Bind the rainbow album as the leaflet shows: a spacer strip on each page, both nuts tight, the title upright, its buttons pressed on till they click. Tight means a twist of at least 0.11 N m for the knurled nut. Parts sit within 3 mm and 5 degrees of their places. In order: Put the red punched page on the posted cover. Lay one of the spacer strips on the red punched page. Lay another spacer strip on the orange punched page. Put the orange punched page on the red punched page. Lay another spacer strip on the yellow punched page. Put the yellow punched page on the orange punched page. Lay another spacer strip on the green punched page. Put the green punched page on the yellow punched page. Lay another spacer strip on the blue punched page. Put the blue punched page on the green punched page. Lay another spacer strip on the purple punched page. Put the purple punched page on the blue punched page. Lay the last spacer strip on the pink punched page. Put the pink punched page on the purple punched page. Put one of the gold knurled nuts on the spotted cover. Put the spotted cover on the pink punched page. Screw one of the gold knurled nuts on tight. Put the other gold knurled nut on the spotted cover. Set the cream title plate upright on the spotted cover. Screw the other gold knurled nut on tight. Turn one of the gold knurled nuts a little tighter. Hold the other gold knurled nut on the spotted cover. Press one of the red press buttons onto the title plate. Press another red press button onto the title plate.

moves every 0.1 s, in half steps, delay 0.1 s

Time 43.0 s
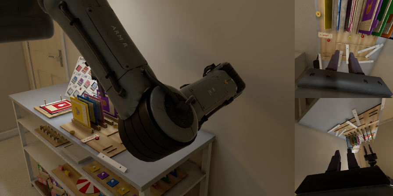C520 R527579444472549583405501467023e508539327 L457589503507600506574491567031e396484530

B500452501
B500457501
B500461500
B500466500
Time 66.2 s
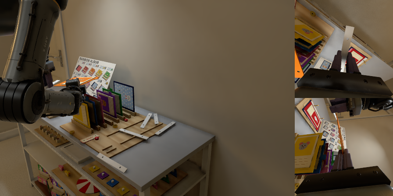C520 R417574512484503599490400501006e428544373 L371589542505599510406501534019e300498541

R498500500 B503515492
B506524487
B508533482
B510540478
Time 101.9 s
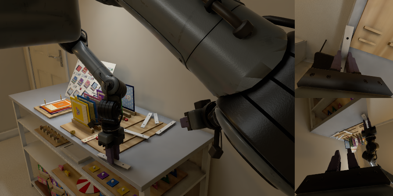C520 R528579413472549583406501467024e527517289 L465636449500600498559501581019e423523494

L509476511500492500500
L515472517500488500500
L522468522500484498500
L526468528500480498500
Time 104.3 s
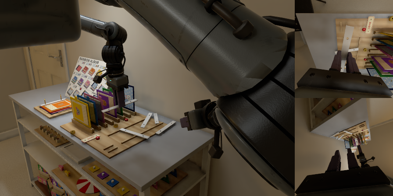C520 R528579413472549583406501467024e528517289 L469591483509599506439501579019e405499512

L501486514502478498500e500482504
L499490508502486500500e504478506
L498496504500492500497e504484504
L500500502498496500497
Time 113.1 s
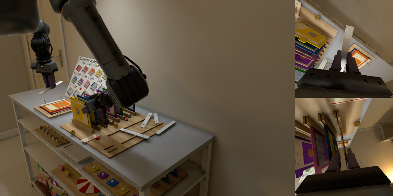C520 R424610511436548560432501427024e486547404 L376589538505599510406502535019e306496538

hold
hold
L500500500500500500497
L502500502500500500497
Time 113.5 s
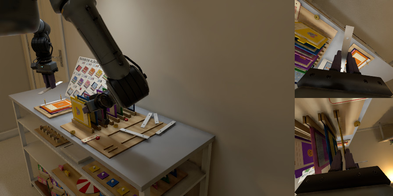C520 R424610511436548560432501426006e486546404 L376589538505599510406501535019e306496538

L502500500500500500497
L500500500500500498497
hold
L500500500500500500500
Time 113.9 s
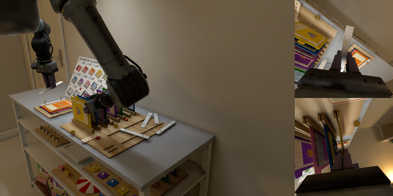C520 R424610511436548559432501426006e486546404 L376589538505599510406502535019e305496538

L500500500500500500497
hold
R500500500500502498500 L500500500500500500497
L502500500500500500497
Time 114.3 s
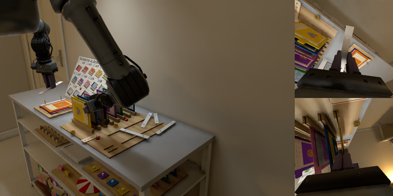C520 R424609511436548559432501426006e486546404 L376589538506599510406502535019e305496538

R502500500
R502494500 L500500500500500500497
R502482500 L500500500500500500497
R502470500 L500500500500500500497
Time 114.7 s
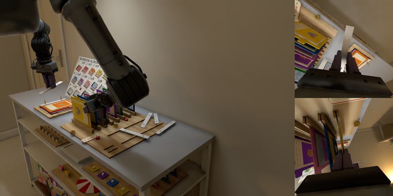C520 R424609511436549560432501427006e486546404 L376589538506599510406502535019e305496538

R502462500 L500500500500500500497
R504454498 L500500500500500500497
R506448496 L500500500500500500497
R507442491 L500500500500500500497
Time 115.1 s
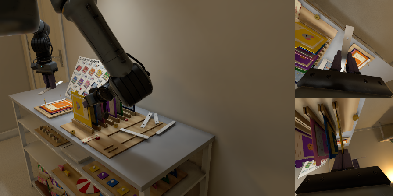C520 R425599510437549560432501427006e490543401 L376589538506599510406502535019e305496538

R511434491500500502500 L500500500500500500497
R513430491500500504500 L500500500500500500497
R511432489500502504500 L500500500500500500497
R507442487499504508500 L500500500500500502497
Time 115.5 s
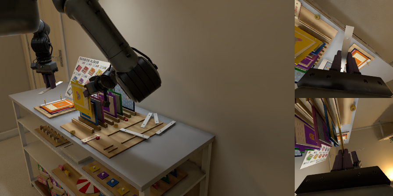C520 R428584508436548560431500427006e496538397 L376589538506599510406502535019e305496538

R505452490497506512500 L500500500500500502497
R503462494497510516500
R500476496496512522500
R498486498494514525500
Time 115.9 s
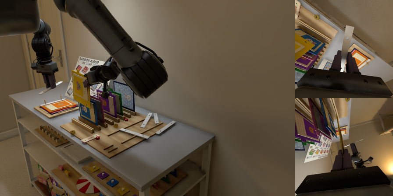C520 R428574506436543563427491432006e497536393 L376589538505599510406501535019e306496538

R496490500494516527500
R496494500494518529500
R496496500494518527500
R496494500496516526500
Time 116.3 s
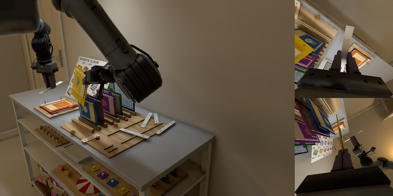C520 R427572506436533570423472442006e492538387 L376589538505599510406501535019e306496538

R496494500496516526500 L500500500500500500497
R496496500494518527500 L500500500500500500497
R496494500494518529500 L500500500500500500497
R496494500494516529500 L500500500500500500497
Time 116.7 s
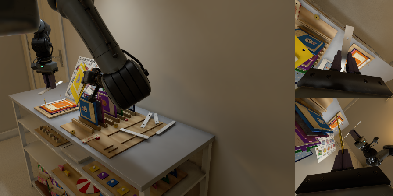C520 R426571506440523577424454454006e484540382 L376589538505599510406501535019e306496538

R498496500494516527500 L500500500500500500497
R498496500494518527500 L500500500500500500497
R496498500494518527500 L500500500500500500497
R498500500494516527500 L500500500500500500497
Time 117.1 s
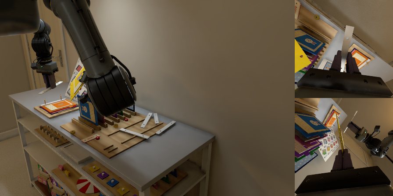C520 R426569507447514583430437466006e475542377 L376589538505599510406501535019e306496538

R498502500494516527500 L500500500500500500497
R498504500494516527500 L500500500500500500497
R496506500494516527500 L500500500500500500497
R498506500494518527500 L500500500500500500497
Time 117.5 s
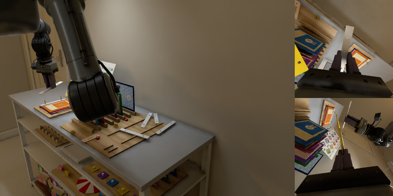C520 R425570507455508589442422478006e466544373 L376589538505599510406501535019e306496538

R498508500494518529500 L500500500500500498497
R498508498494516529500 L500500500500500500497
R498510498494516527500
R498510500494516527500
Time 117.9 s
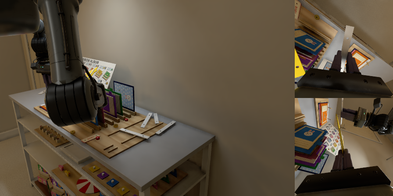C520 R425571507466504594458410489006e455545370 L376589538505599510406501535019e306496538

R496510500494518527500
R498510500494516525500
R498510498496514524500 L500500500500500498497
R500506500496514520500 L500500500500500498497
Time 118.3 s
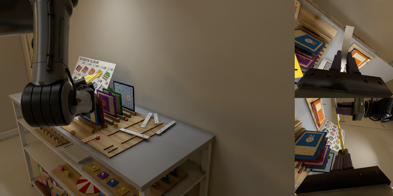C520 R425573507477503597476403497006e444545369 L376589538505599510406501535019e305496538

R498506500495510516500
R500504500497508512500
R502502500499506508500 L502500500500500500497
L500500500500500500497
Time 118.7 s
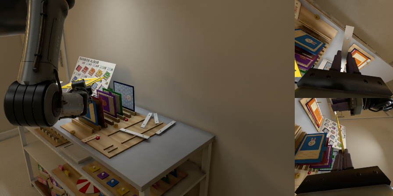C520 R425574507485503599487401501006e438544368 L376589538506599510406502535019e305496538

L500500500500500500497
L500500500500500500497
L500500500500500500497
R498500500 L500500500500500500497
L500500500500500500497
R500500500 L500500500500500500497
L500500500500500500497 B501504498
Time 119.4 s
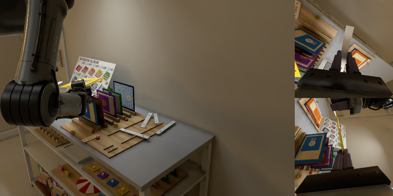C520 R424574507485503599488401501006e438544368 L376589538506599510406502535019e305496538

L500500500500500500497 B503512494
L498498502500500502497 B505521490
L496498502500500502497 B506529486
L498500502500500500497 B508536482
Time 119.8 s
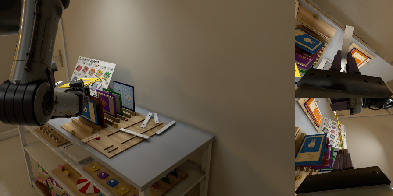C520 R422574509486503599488401502006e433544370 L374589541505599510407501537019e303496542

L498500500500500500497 B510542478
L498498502500500500497 B512548475
L500498502500500500497 B513554473
L498500502500500500497 B514559471
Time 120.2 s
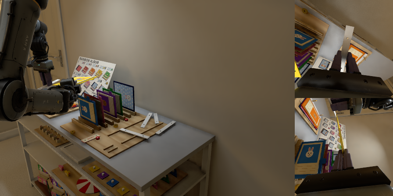C520 R410574518494503600488401503006e407544380 L364589554506599509410501544019e293496563

L498500502500500500497 B515562469
L500500500500500498497 B516564468
L500500500500500498497 B517565467
B517566467
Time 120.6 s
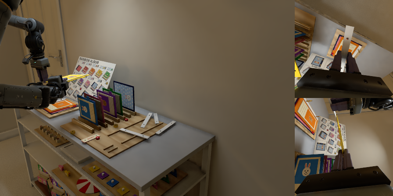C520 R395574532504503600489401504006e378544395 L353589572507599509415502552019e282496588

B516566467
L500498500500500500497 B515564468
L502500498500500500497 B515561469
B514557471
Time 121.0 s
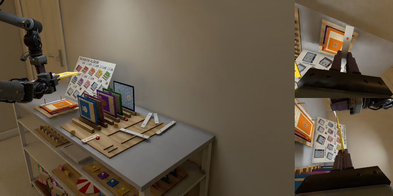C520 R380574548514503599489401505006e350544413 L342589591508599508421502561019e274496614

B513552473
L500500500 B512547476
B510541480
B508534483
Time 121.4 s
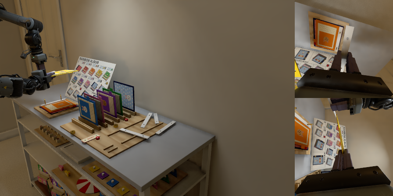C520 R371574561522503597490401506006e331544428 L337589608509599507426502567019e270496635

B506527486
B504519490
B502510495
hold
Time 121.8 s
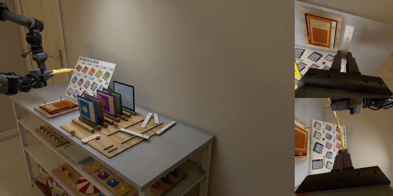C520 R367574568526503597490401506006e323544434 L334589616509599507428502570019e269496643

hold
hold
hold
hold
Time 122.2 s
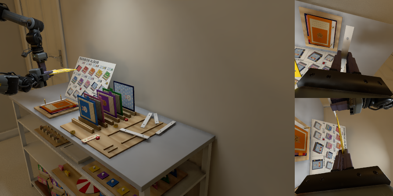C520 R367574567526503597490401506006e323544434 L335589615509599507428502570019e269496643

hold
R494520504 L502510500
R489544509 L504522498498500502500
R485558509500502500500 L506530497
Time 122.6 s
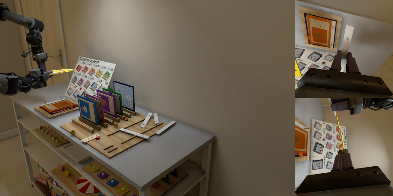C520 R366576567526503597490401506006e323544435 L335590615509599507428502570019e270496643

R485566509 L508534499496502502500
R487572509 L506540499496502504500
R491574511498502500500 L508542497496502504500
R493570511 L508540497
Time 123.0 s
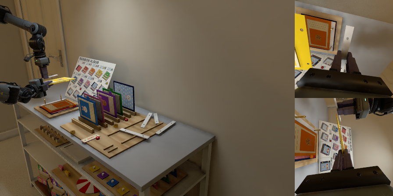C520 R363593570527503596490401506006e324549443 L336599615506600504429501570019e274502640

R495564508 L506540497498500502500
R496558504 L506540499496500502500
R500552500 L508538499496502502500
R500544498 L506534497498502502500
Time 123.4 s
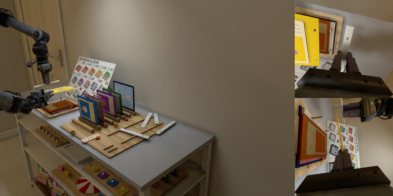C520 R362607572528504596490401507006e327552450 L338608614504600501429502571019e276507638

R500538498 L506528497498500502500e517508492
R500526500 L504520498498500502500
R500514502 L502510502
L500504500
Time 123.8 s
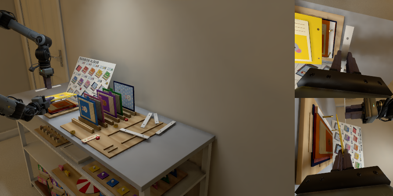C520 R362614571528504596490401507006e329554453 L339613614502600500430501571019e279508637

hold
hold
L500500500
R498500500
R493502507500500498500
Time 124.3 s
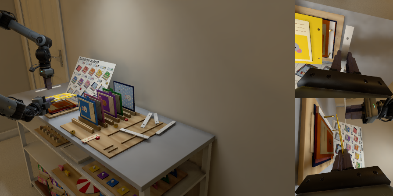C520 R362614571527504596490401507006e329554453 L339614614502600500430502571019e279508637

R487502513
R485502517
R485502515
R485502515502500498500
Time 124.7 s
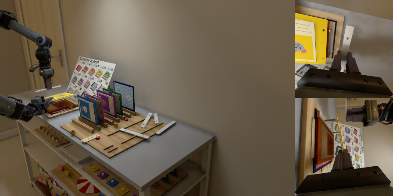C520 R358615575528504596489401507006e328555456 L339614614502600500430501571019e279508637

R487504513
R493504509
R496506502
R498506500
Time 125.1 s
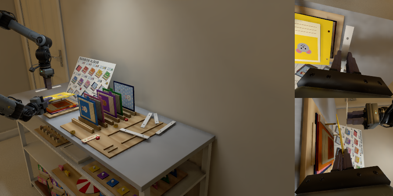C520 R356616577528503596488401506006e328555458 L339614614502600500430502571019e279508637

R500504500
R500502500
hold
hold
hold
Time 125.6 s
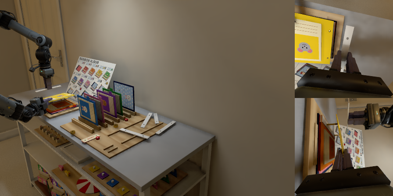C520 R356617576528503596488401507006e328555459 L339614614502600500430502571019e279508637

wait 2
R502500498
R502502498
R502502500500500502500
R500504500
R500504500
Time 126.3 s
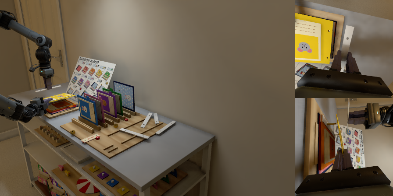C520 R357617576527503596489401507006e328555459 L339614614502600500430502571019e279508637

R500504500
R500504502
hold
hold
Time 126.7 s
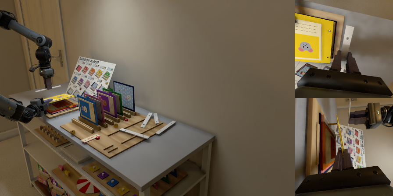C520 R357618576528503596489401507006e329556460 L339614614502600500430502571019e279508637

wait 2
R500502498
hold
R500502498
R500504500
R500506500
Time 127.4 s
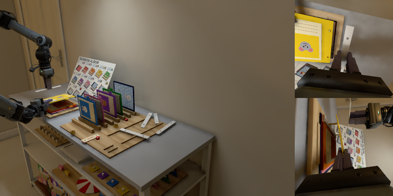C520 R357619576528503596489401507006e329556460 L339614614502600500430502571019e279508637

R500506500
R500506500498498498500
R500508500
R500508500496500496500
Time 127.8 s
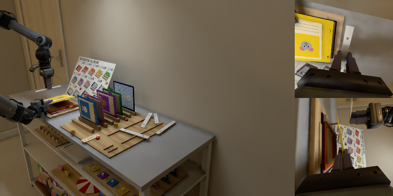C520 R357620576527504596488401507006e330556460 L339614614502600500430502571019e279508637

R500508500496500496500
R500508500496500496500
R500510502496500496500
R498508502496500496500
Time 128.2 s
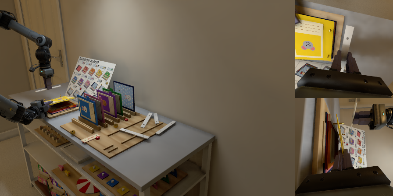C520 R357622576527506596486402510006e330556461 L339614614502600500430502571019e279508637

R498506500496500496500
R500504500498500496500
hold
hold
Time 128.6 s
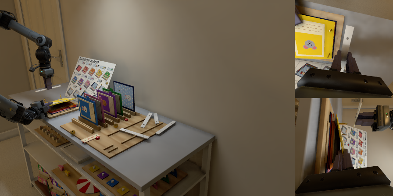C520 R356623576527508596483402513006e330556461 L339614614502600500430502571019e279508637

R500500500
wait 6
R500500500500500500514
R500500500500500500508
hold
hold
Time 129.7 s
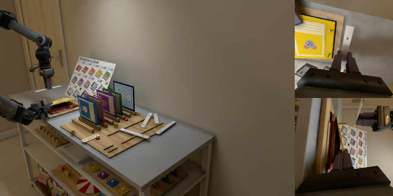C520 R356623577527508596483402513008e330556461 L339614614502600500430502571019e279508637

hold
hold
L500500500500500500497
L500500500500500500497
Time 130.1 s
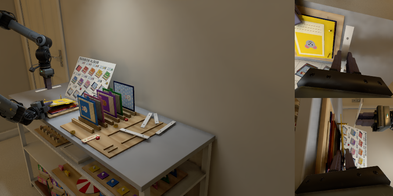C520 R356623577527508596483402513014e330556461 L339614614502600500430502571019e279508637

R500500498 L500500500500500500497
R496500494 L500500500500500500497
R491500489 L500500500500500500497
R489502487 L500500500500500500497
R489502485 L500500500500500500497
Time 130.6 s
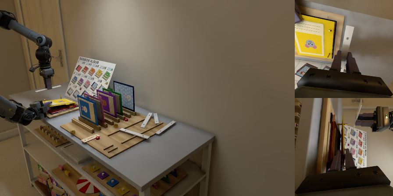C520 R355623575527508596483402513014e329556460 L339614614502600500430502571019e279508637

R487502485 L500500500500500500497
R487500485 L502502496500500500497
R487500485 L509504487500500500497
R488500483 L516508479
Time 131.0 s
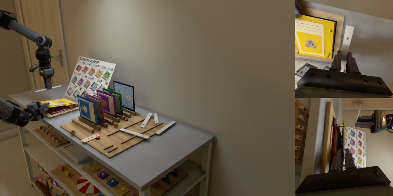C520 R352624572527508596483402513014e328555457 L339614613502600500430502571019e280509636

R488500483 L522510474
R488500483500500500504 L524512474498500498500
R487500483 L524512474
R488502483 L522512474
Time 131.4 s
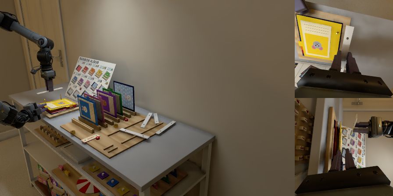C520 R350624568527508596483402513014e326554455 L344617608503600499430503571019e285512633

R493502487 L520512476
R497500492500500500505 L515514485
L507514493
R500500500500500500497 L504514498
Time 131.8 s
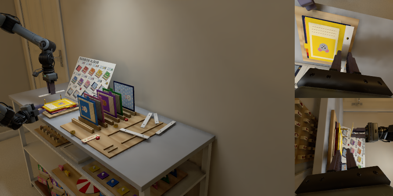C520 R348624565527508596483402513019e326553453 L348620603503600499430503571019e289514630

L502514498
L502512498500500498497
L500508500500500500497
hold
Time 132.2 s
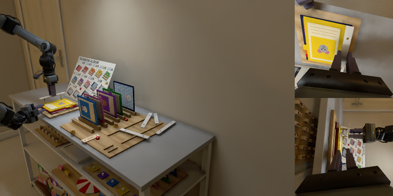C520 R348624565527508596483402513016e326553453 L348623603503600499430503571019e289516629

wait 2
L500500500500500500497
L500500500500500500497
L500500500500500500497
L500500498500500500497
L500500500500500500497
hold
L500500500500500500497
L502502496500500498497
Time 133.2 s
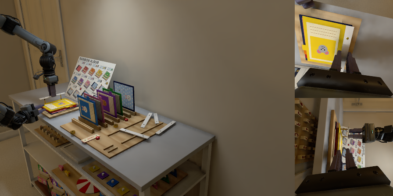C520 R348624565527508596483402513016e326553453 L348623603503600499430503571019e289516629

L502504496
L500504498
L500506498
L500508498e506498497
